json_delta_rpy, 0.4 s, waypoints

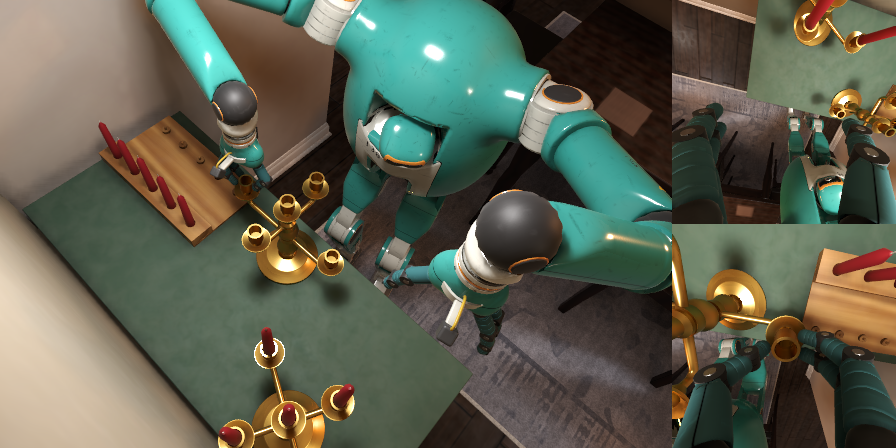R 355 -236 200, 0 0 -100, 5 -100 0, 30, tips 0 -24 145, 12 23 146, -12 23 147. L 489 208 442, 0 0 -100, 0 -100 0, 126, tips 0 75 145, 12 -74 147, -12 -74 147. Base. Camera 746 138 1014, -44 -17 -88, -52 85 10

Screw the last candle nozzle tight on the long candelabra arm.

{"right": {"position": {"x": -1.7, "y": -1.1, "z": 0.0}, "rotation": {"roll": 0.1, "pitch": 0.2, "yaw": 48.1}, "thumb": {"thumb_x": 0.0, "thumb_y": 0.2, "thumb_z": 0.4}, "index": {"index_x": 0.0, "index_y": -0.3, "index_z": 0.8}, "middle": {"middle_x": 0.0, "middle_y": -0.2, "middle_z": -0.1}}, "left": {"position": {"x": 0.7, "y": -0.5, "z": 0.3}}, "base": {"forward": 0.1, "left": -0.2, "turn_left": 0.0}}
